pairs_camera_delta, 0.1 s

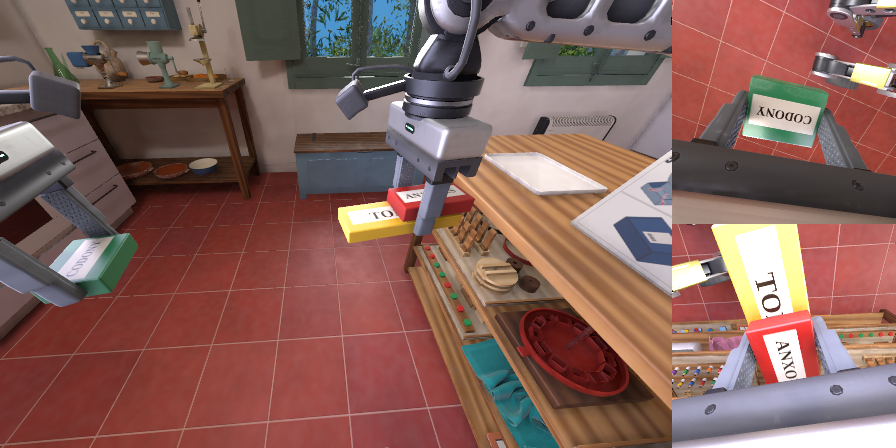R 99 -17 314, 0 79 61, -24 -60 76, 53. L -253 38 243, 20 74 64, 24 60 -76, 68. Base. Head -14 38. Camera 331, 0 -79 -61

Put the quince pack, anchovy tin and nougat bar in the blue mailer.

R: position x=+0 y=-1 z=-1 grip=-3 | L: position x=+0 y=+0 z=+0 grip=-4 | base forward=-58 left=+0 turn_left=+0.0
